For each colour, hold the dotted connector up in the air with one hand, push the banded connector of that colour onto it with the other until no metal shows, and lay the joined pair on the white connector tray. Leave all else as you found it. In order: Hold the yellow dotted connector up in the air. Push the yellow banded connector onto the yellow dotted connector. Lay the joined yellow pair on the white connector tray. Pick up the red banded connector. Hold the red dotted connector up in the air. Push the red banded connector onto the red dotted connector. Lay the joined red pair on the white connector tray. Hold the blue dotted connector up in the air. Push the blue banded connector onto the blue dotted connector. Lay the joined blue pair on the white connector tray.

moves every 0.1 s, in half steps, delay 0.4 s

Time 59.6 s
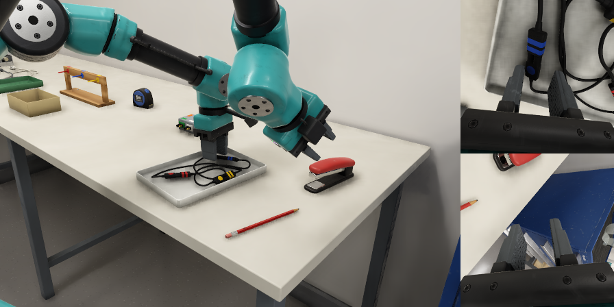C524 R541564407561564547557424530034 L492598468504600497443500418034

L438420476519498482500
L427428470515500481500
L427438468509502481500
L438454470505502486500
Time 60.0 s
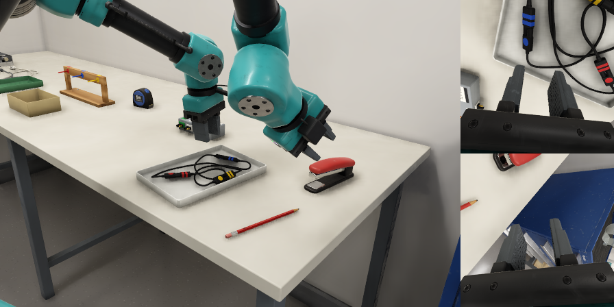C524 R541564407561564547557424530034 L486583466510599510445514418034

L454470479501502490500
L470482486500500494500
L484492494500500497500
hold
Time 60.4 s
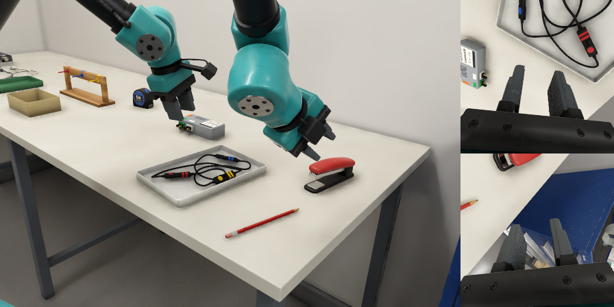C524 R541564407561564547557424530034 L471569460524595519448529420034

hold
hold
hold
hold
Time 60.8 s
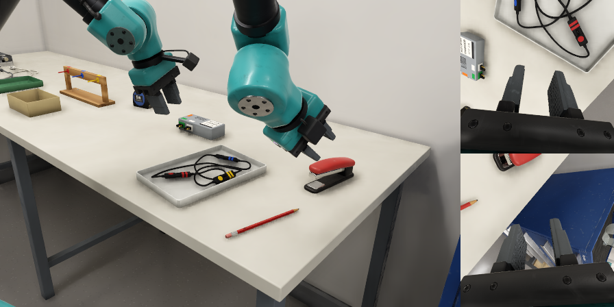C524 R541564407561564547557424530034 L465565457528594520448532421034

hold
hold
hold
hold
